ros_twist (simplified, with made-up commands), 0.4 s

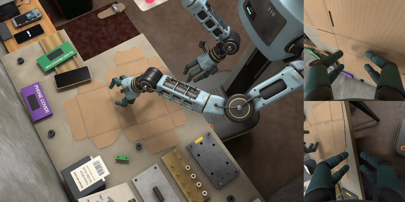R 341 23 54, 56 0 -83, -83 0 -56, 26, tips 19 -21 131, 19 21 131, -19 21 131, -19 -21 131. L 648 -9 40, 48 -31 -82, -4 92 -38, 50, tips 18 33 131, 19 -33 131, -19 -33 131, -19 33 131. Base. Camera 745 471 1114, -18 -35 -92, -93 35 5

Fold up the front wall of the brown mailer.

right_twist: {linear: {x: 0.000, y: 0.000, z: 0.000}, angular: {x: 0.00, y: 0.00, z: 0.00}}
right_gripper: {position: 0.026}
right_thumb: {thumb_x: 0.000, thumb_y: 0.000, thumb_z: 0.000}
right_index: {index_x: 0.000, index_y: 0.000, index_z: 0.000}
right_middle: {middle_x: 0.000, middle_y: 0.000, middle_z: 0.000}
right_ring: {ring_x: 0.000, ring_y: 0.000, ring_z: 0.000}
left_twist: {linear: {x: -0.071, y: 0.135, z: 0.041}, angular: {x: 0.52, y: 0.66, z: -0.16}}
left_gripper: {position: 0.050}
left_thumb: {thumb_x: 0.000, thumb_y: -0.003, thumb_z: 0.000}
left_index: {index_x: 0.000, index_y: 0.000, index_z: 0.000}
left_middle: {middle_x: 0.000, middle_y: 0.000, middle_z: 0.000}
left_ring: {ring_x: 0.000, ring_y: 0.000, ring_z: 0.000}
cmd_vel: {linear: {x: 0.000, y: 0.000}, angular: {z: 0.000}}
